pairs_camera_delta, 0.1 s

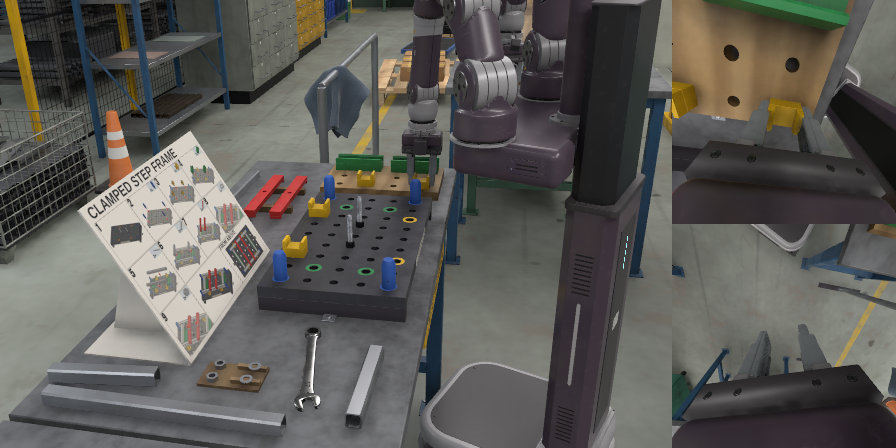R 471 -377 1959, 3 91 41, -99 8 -11, 40. L 214 -111 1772, 3 92 40, 97 6 -22, 41. Base. Camera 643, -3 -91 -40

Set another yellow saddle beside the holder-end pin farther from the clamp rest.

R: position x=+0 y=+0 z=+0 | L: position x=-1 y=-12 z=-5 rotation rx=-0.1 ry=-0.4 rz=-0.2 grip=-10
